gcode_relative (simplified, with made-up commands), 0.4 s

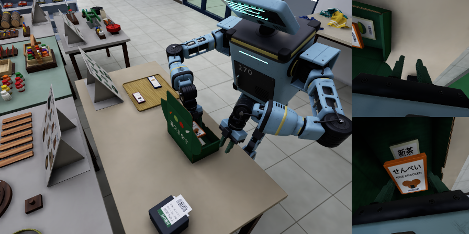R 502 -27 89, 4 30 -95, -99 15 0, 78. L 521 195 163, 25 -4 -97, 14 99 0, 30. Base. Camera 1051 527 888, -45 -58 -68, -79 62 -1

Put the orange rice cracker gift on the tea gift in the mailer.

T1 G91 G1 X-0.2 Y-0.4 Z-50.6 A0.0 B0.0 C0.0 S67.7
